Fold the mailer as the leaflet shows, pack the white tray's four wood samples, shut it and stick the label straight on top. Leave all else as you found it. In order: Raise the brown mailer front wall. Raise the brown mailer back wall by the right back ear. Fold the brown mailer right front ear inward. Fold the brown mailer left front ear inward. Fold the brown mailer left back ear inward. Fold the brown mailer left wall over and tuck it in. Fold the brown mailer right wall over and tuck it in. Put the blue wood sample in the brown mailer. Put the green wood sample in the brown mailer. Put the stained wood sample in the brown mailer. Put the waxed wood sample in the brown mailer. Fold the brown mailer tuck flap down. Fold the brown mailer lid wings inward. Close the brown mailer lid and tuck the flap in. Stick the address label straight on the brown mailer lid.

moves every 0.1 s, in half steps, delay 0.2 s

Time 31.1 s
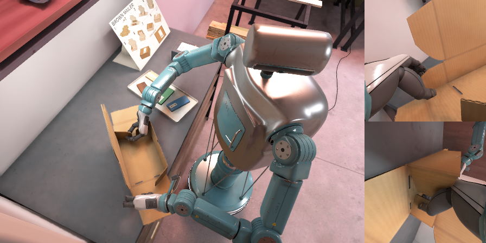C556 R451731379422555472542513410000t516537623i521550625m507547624e513700475 L468727311453581535587536533053t515487625i521419626m504419625e580703275

L549500512499516483500
L550502529499502483500
L548506543499488483500
L522504552502480478500
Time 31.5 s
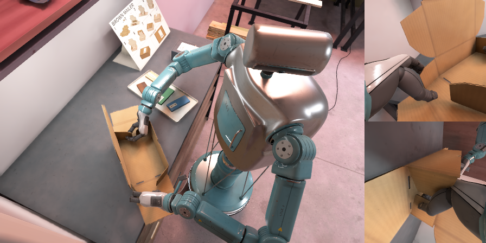C556 R451731379422556472542513410000t516537623i521550625m507547624e513700475 L478727314468586539594526520061t515491624i521414625m504416625e581694267

L490502555506478473500t500502500i500501500m500498500e440530541
L471502558506480473500t500507500i500495500m500493500
L468504561505484474500t500513500i500486500m500487500
L470504562504490485500t501517499i500479498m500484500
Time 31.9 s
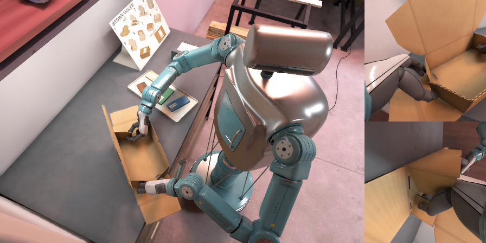C556 R451731379422556472542513410000t516537623i521550625m507547624e512699475 L482728325477590538594510534062t515492625i521415625m504415625e577699272

L469504564t502516498i501482497
L469504564501500498500t503513497i501488497
L470504562t503509497
L477504543i501498499
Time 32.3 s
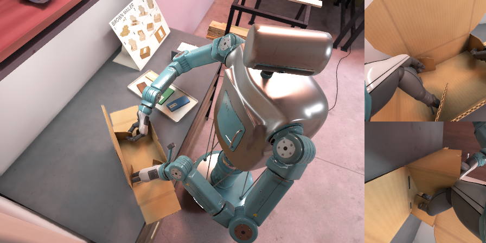C556 R451731379422555472542514410000t516537623i521550625m507547624e513699475 L476729338483591539592500540096t514509624i521395624m504399625e564704284

L489502516t502502498i501502501
L508500471t503499500i500503501m501498500e516490473
L526498432t502495502i500504502e542482441
L536496411t500495502i500504502
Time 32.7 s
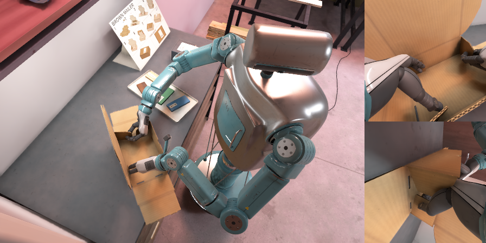C556 R451731379422555472542513410000t516537623i521550625m507547624e513699475 L473729345483591539592500540096t517514621i522393623m504399625e558706291

L539496409t499491504i500505501m500501500
L543496415506502502500t498487502i500510500m500508500
L553498417511504505500t498484501i500512500m500512500
L559498419516504509500t498490500i500511500m499512500
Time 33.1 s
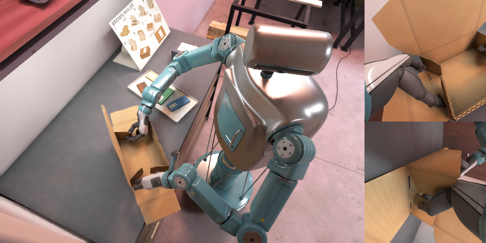C556 R451731379422555472542513410000t516537623i521550625m507547624e513699475 L481728326483590539592500540093t517507624i521400626m505398625e569701278

L560498422518504509500t499492499i500510500m499512500
L558498421518504509500t500498499i500504500m500505500e598414443
L558498421518504509500t500497500i500504500m500505500e586396448
L560498422518504509500t500491500i500506500m500503500
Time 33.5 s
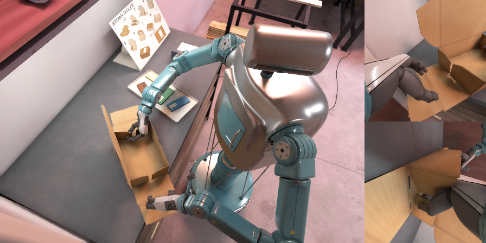C556 R451731379422555472542513410000t516537623i521550625m507547624e513699475 L494727310478584550593502537063t515492625i521414626m504414625e590691264

L559498425518504509500t500499500i500501500m500501500
L536496446512502508500t500494500i500504500m500503500
Lt500502500i500499500m500501500
L499500498
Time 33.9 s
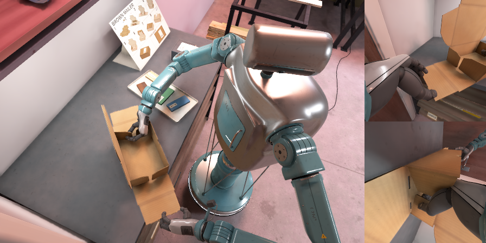C556 R451731379422555472542513410000t516537623i521550625m507547624e513699475 L507726294474576560594504535056t515488625i521418626m504416625e606668255

hold
hold
hold
Le503510503
Le511520505
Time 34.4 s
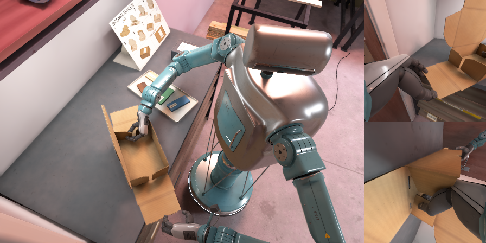C556 R451731379422556472542513410000t516537623i521550625m507547624e513700475 L508725293474575561594505535056t515489625i521418626m504418625e607663254

Le514528508
Le516532511
Le516540515
Le519550520
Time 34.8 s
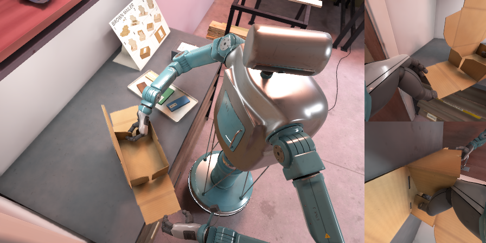C556 R451731379422556472542513410000t516537623i521550625m507547624e512700475 L508725293474574561594505535056t515489625i521418626m504418625e609667255

Le521560527
Le520568533
Le518574540
Le511578547
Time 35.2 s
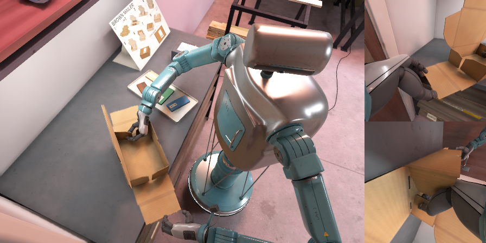C556 R451731379422556472542513410000t516537623i521550625m507547624e513699475 L508725293474574561594505535056t515489625i521418626m504418625e613677259

Le506578552
Le500558542
hold
hold
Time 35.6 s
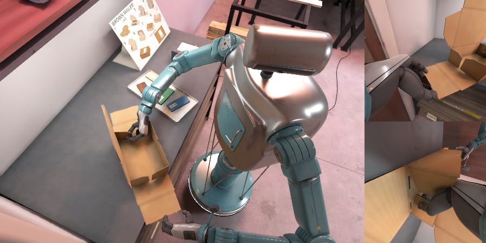C556 R451731379422556472542513410000t516537623i521550625m507547623e513700475 L508725293474574561594504535056t515489625i521418626m504418625e615693269

hold
R494522505488500499500 L504500501
R493520509479500494500 L510500503
R492518512473500494500 L513500504
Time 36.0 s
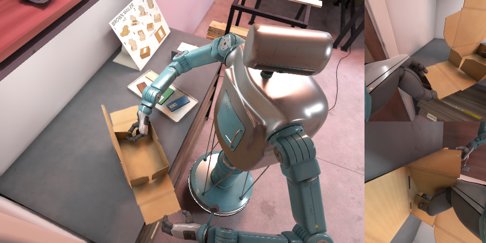C556 R451731379422556471542512410000t516537623i521550625m507547624e513699475 L508725293474575561594505535056t515489625i521418626m504418625e615696271

R492518512473498494500 L513502506
R494520513473498492500 L513502506
R492520512473500494500 L510504509499500502500
R494520507482500499500 L493516531498504508500
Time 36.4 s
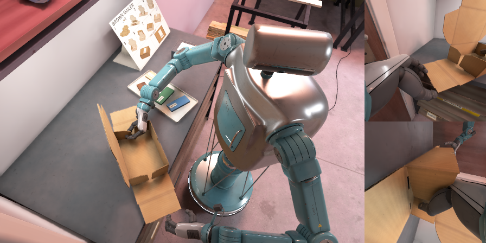C556 R451730380427556462542493409000t515537623i521549625m508548624e513697478 L511725294474575561594505535056t515489625i521418626m504418625e618695272

R498522501493498504500 L477530552494506513500
R502524492507496510500 L476522539489510518500
R503526488520496516500 L490506514484514518500
R504528485526496518500 L498500499484516518500
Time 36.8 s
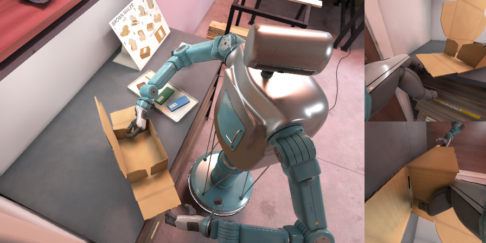C556 R450730382428556458540484410000t515537623i521549625m508548624e513695481 L509729301470574560594512531056t515489625i521418626m504418625e619699276

R504530487528496518500 L497500497484516518500i500499500
R503530490528498518500 L496498499484516520500
R500530492526498518500 L496494501484518520500
R499526496515500513500 L494482507484522518500
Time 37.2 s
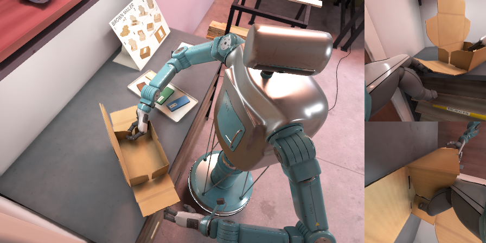C556 R451731380424557469542507410000t515537623i521549625m508547623e511696478 L509729301466577554594529518056t515489625i521418626m504418625e619698274

L491466516484526518500
R495524503500500506500 L488456528484526520500
L484452535481524522500
L478452541479522523500
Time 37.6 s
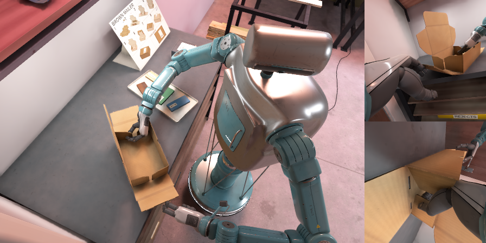C556 R451731379421555474541518411000t516537623i521550625m507547623e511698475 L508724303464578551590543498057t515489625i521417626m504418625e618695271

L475456549479522523500
L472464554479520523500
L471472556481520524500i501500499
L469478558480520526500
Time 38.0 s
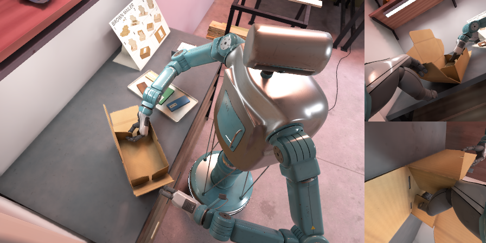C556 R451731379421555475542519411000t516537623i521550625m507547623e511698474 L503714312458579545580556476057t515489625i521417626m504418625e612696270

L468486560479520523500
L468498561479520523500
L468510560481520524500
L469518556481518522500i500499501
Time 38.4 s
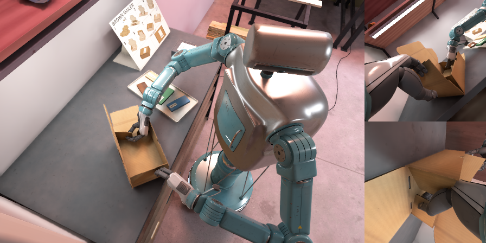C556 R451731379421555475541519411000t516537623i521550625m507547623e511698474 L497710325451578539564563456056t515489625i521418625m504418625e602701272

L469520551481518522500
L465524536478518519500i500498501
L462528518472516517500
L463528506468510511500i500497500
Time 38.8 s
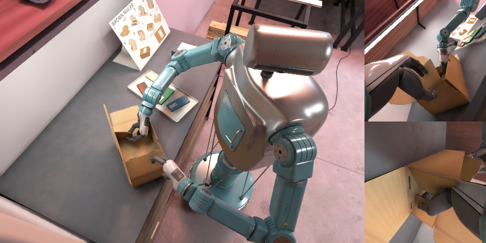C556 R451731379421555475542519411000t516537623i521550625m507547623e511698474 L490713336443574536546565439056t515489625i521419625m504418625e593706277

L468526503467502505500
L472522502465496500500
L477520500465494498500i500501500
L484512497477494500500i500502500
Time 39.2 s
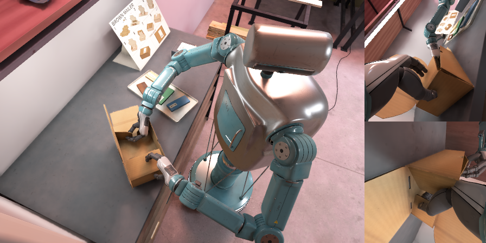C556 R451731379421555475541519411000t516537623i521550625m507547623e511698474 L483718337439577522538552423058t515489625i521415625m504418625e584707278

Li500503500
L496502499i500504500
hold
Li500504500
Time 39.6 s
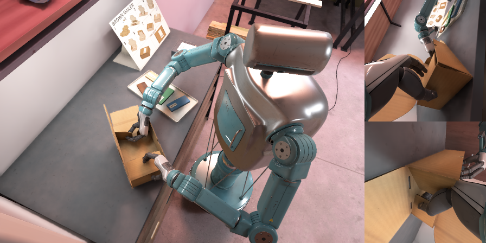C556 R451731379421555475542519411000t516537623i521550625m507547623e511698474 L481720337439579509540541418058t515489625i521415625m504418625e580708280

hold
hold
hold
L489510501488500499500t500497500i500504500m500503500
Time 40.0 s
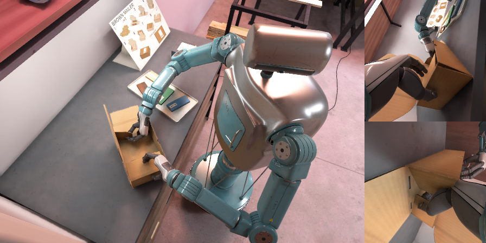C556 R451731379421555475542518411000t516537623i521550625m507547623e511698474 L481720337439579509540541418057t515489625i521417625m504418625e580708280

L481518501476500497500t500496500m500502500
L479524500470498497500t500492500i500505500m500503500
L482526497468498497500t500494500i500503500m500501500
L486524498469498493500t500494499i500505499m500503499
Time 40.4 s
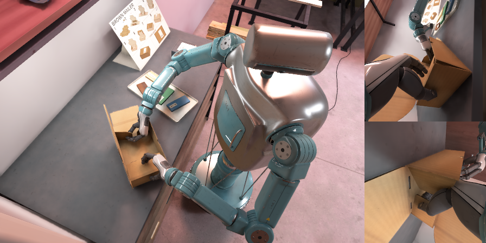C556 R451731379421555475542518411000t516537623i521550625m507547623e511698474 L479722336440580501540531414053t515487625i521419625m504420625e577708281

L488522497468500489500t501495499i500506499e465502519
L492520500468500489500t500495500i500506500m500503500e463500519
L492518500468500489500m500503500e462494516
L494514498468500487500t500495499i500504500m500503500
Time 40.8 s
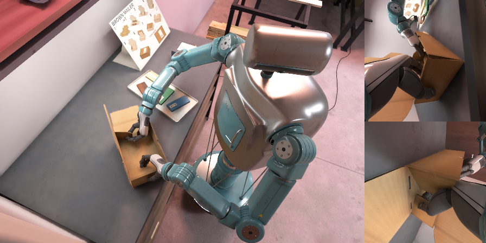C556 R451731379421555475541519411000t516537623i521550625m507547623e511698474 L477726335444581481542508410045t515482624i521423624m504422625e570708285

L496510499468500487500t500493499i500505500m500504500
L496508501468500489500t500492499i500506500m500504500
L496508501468500489500t500492499i500506500m500504500
L496510501468500489500t500490498i500506499m500504499
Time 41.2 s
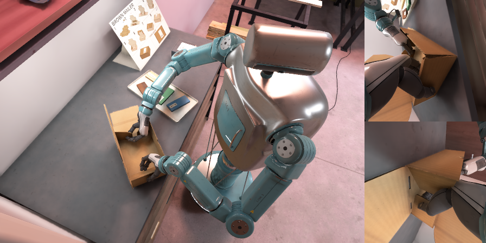C556 R451731379421555475541519411000t516537623i521550625m507547623e511698474 L477729334451579462542483411037t515478624i521427625m504427625e562706288

L496508501470502489500t500489498i500506499m500504499
L496504499481502493500t500488498i500506499m500504500
L499502498t500488498i500506499m500503500
L499500496t500488497i500508498
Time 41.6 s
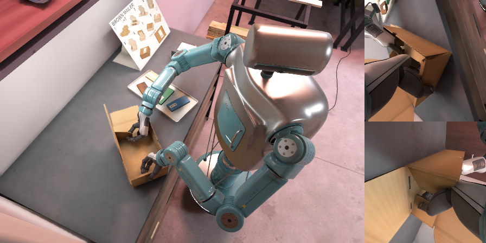C556 R451731379421555475541519411000t516537623i521550625m507547623e511698474 L477729333456572446539461417029t516475624i521431625m504432624e554704292

L500500494t499488497i500510498m500502499
R495522503 L500500494t499487497i500513497m500503499
L500498492t499487497i500514497
R495516503 L500498492t499486496i500516496m500503499
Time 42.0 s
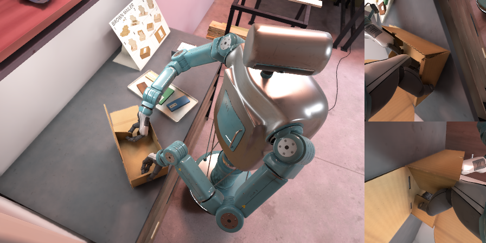C556 R451731379421555475541518411000t516537623i521550625m507547623e511698474 L477729333456572446538460416024t516471623i520430625m504434624e554703292

R494508500 L500498492t500486496i500517496m500504499
R494500500 Lt500486496i500518495m500505499
R494494500 Lt500486495i500517495
Lt500484495i499516495m500503500
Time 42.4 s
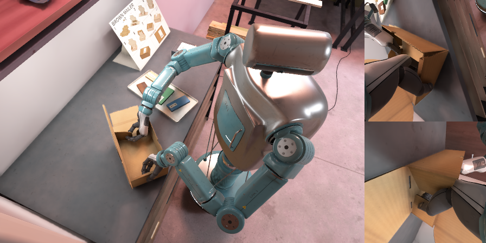C556 R451731379421555475541519411000t516537623i521550625m507547623e511698475 L478729331457572445538460417016t516467623i521434625m504438623e554703291

Lt501483494i499515495m500503500
R498502499 Lt501481494i499515495
Lt501480493i500515495m500503499
Lt501480492i500515495m500504499
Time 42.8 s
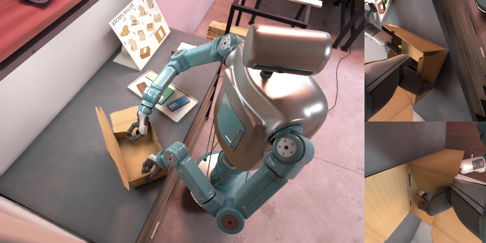C556 R451730379420554474541519411000t516537623i521550625m507547624e511697475 L477728331457572445539460417010t516465623i521439624m504442623e554703290

L499500502500500500500t501479492i499516495m500504499
Lt501478491i499517494m500504499
Lt501476490i499518493m500505499
Lt501474489i499519492m501506498
Lt501473488
Lt500474489i497517493
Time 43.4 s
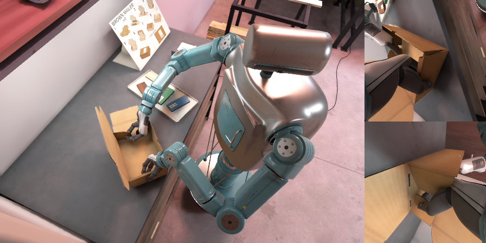C556 R451730379420554474541519411000t516537623i521550625m507547624e511697475 L477728331457572445539460417005t517463623i523442624m504445623e554703290

Lt499481493i498513495m500503499
L500504500500500500500t498485495i499510496m500502499
L499510498509500511500t498489496i500508497m500501499
L497518495519502522500t498491497i499506498
L496524493522504525500t498492498i499504499m500499501
L495528490524504526500t499493498i500502500m500498501
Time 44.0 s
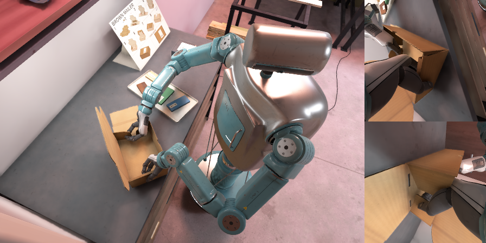C556 R451730379420554474541519411000t516537623i521550625m507547624e511697475 L477729331454572448540464416006t516464624i521443624m505445623e557704289

L495530490523504528500t501494498i500501500
L496530493521502527500t502495499
L500530494512502516500t502493499m500499501
L502540492504502507500
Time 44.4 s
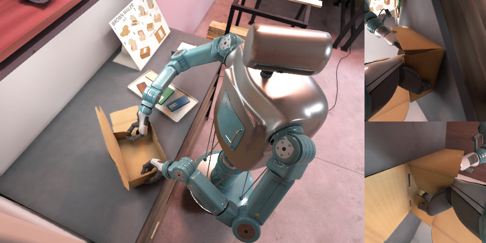C556 R451730379420554474541519411000t516536623i521550625m507547624e511697475 L476732330439570462542488410007t513466624i521443624m505444624e569707284

L503546490t501493498i500499500m500498501
L503548488t502497499i500496501m500497501
L501550488t502500500i501494502m500495501
L501548490
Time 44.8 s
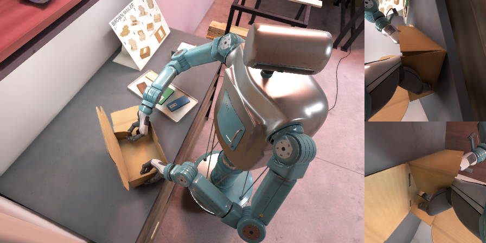C556 R451730379420554474541519411000t516537623i521550625m507547624e511697475 L476733331437570467544497410011t513469625i521444624m505442624e572708284

Lt503498499
L499544487495502511500t503496499i500499500
L499528487499502504500
L499510487506502495500t503495499
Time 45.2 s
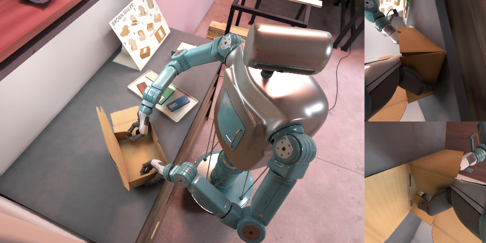C556 R451730379420554474541519411000t516537623i521550625m507547624e511697475 L476733331438572468543497410019t513472625i521438626m505438625e572708284

L497492489511500491500t502495499
L498476491514500487500t502495499
L501476498510502493500
hold
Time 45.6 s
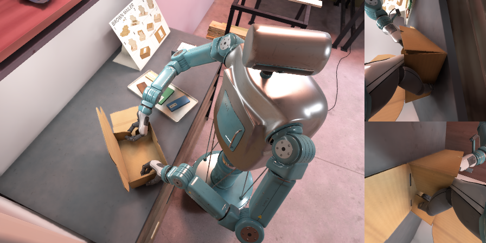C556 R451730379420554474541519411000t516537623i521550625m507547624e511698475 L477734330445579472543497410017t516469624i521438626m505438626e569706282

Lt500498500
hold
Rt502523491i498485493m498493496 L499502502499500502500t499499500
Rt501508498i499495498m499498499 L498510499496500507500
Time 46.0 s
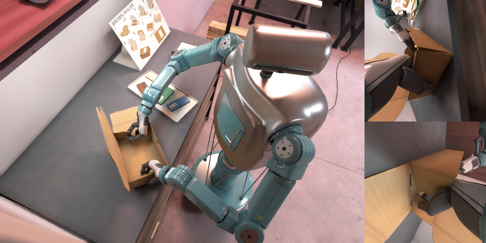C556 R450730379420554474541519411000t516537623i521550625m507547624e511697475 L477731330448582476542500409015t517468624i521438626m505438626e568704281

R499500502t500499500i499500500m500501500 L496520499495500511500t498499499
R495500511i500501500 L497528497494502513500
R490498520498500499500t500499499i500502500m501502500 L497526497494502513500i500504500m500503500
R491486518491506489500t500499500i500503500m501502500 L501520496t500501500i500506500m500505500
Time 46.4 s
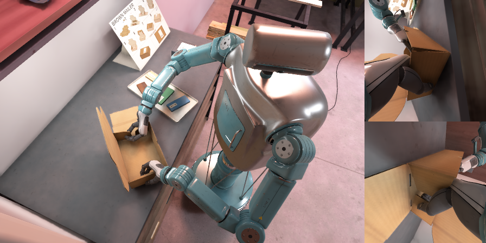C556 R451730379420554474541519411000t516535624i521550625m507548624e511697475 L476732330444579474542500409015t516467624i521438626m505438626e570705281

R495472511484512477500t499495500i500510500m501510501 L501522496497500503500i500506500m500505500
R498464506482514470500t499489501i500512500m499519501 Li500507500m500506500
R500464506482514470500t499485500i501517500m499520501 Li500507500m500506500
R498466506480514469500t499483500i500517500m499518500 Lt500501500m500506499
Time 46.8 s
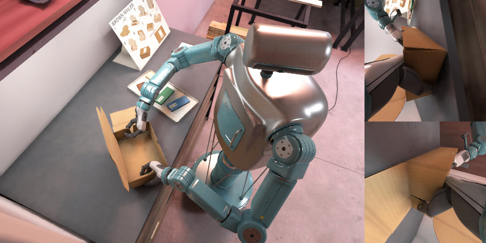C556 R449727383423559474539510408006t516532624i521554625m509552624e510695478 L475733330440576473542501409012t515469624i521443626m505442626e571706281

R497466510480514469500i499516500m497513500 Lt501494499i499506498m500502499
R499466512482514470500 L502520494t502481494i498513494m500505497
R498466514482514470500t500499500 Lt504469487i498520489m500508494
R497470516480514469500t500502500 Lt504467485i498522488m500509494
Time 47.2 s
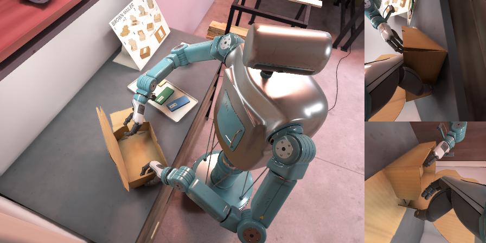C556 R450720384436571472529489405046t515514624i522575625m507575625e510693480 L476733330441576474542501409007t515470624i521448626m504447625e571706281

R498474522480514469500m499501500 Lt504467485i499523488m501510495
R499478527482514470500
R496482528482516470500t500498500i500503500m499503500
R493490531484516470500t500495500i500505500m500505500 Li498523488
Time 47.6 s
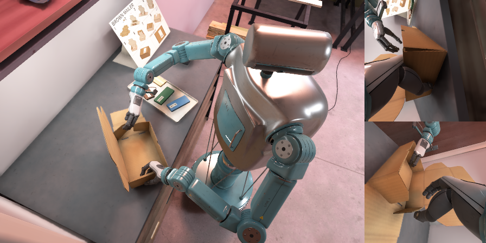C556 R450713388450580467514470406050t515514624i521579625m505579625e511691483 L476734330441576473542501409004t515467624i521449625m504448624e571706281

R493498533485518471500
R489504532490520470500
R484506527494522469500
R482510526498524470500
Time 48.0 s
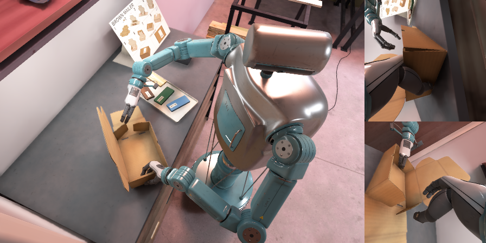C556 R450711395464585462494458410058t515511624i521584625m504583625e513689487 L476734330441576473542501409003t515467624i521449625m506448625e571706282

R483514524498526470500
R483518522498526470500
R484522518498524470500
R485526515498524470500
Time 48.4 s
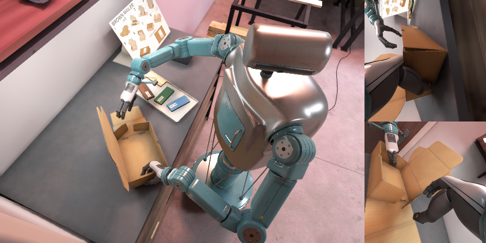C556 R447713401478591464469459414060t515510624i521584625m504584625e513688489 L476734330441576473542501409003t515467624i521449625m506448625e571706282

R489530509498526470500
R493532504498526470500
R494532498498524470500
R496532493498524470500
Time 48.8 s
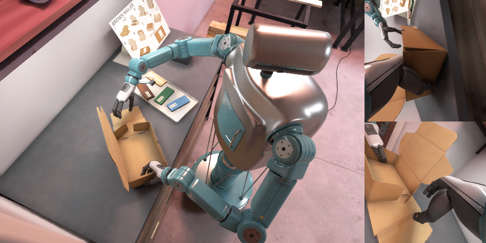C556 R445718404492594466445467423060t515510624i521584625m504584625e513688488 L476734330441576473542501409003t515467624i521449625m506448625e571706282

R500530485498524470500
R504524480498524470500e490504485
R508518473498526472500
R515512461499526475500
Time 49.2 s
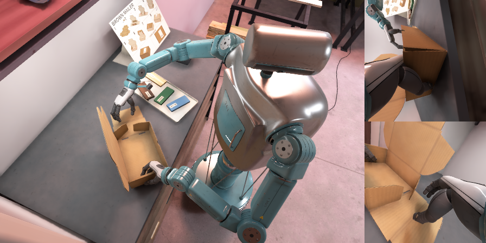C556 R445725403507593464426481435060t515510624i521584625m504584625e512690485 L476734330441576473542501409003t515467624i521449625m506448625e571706282

R526508445502524480500t500498500i500502500m500502500
R533504430502522486500t500492500i500507500m500507500
R536504425503520490500t500487500i500513500m500513500
R534504426502512494500t501486500i500515500m500516500
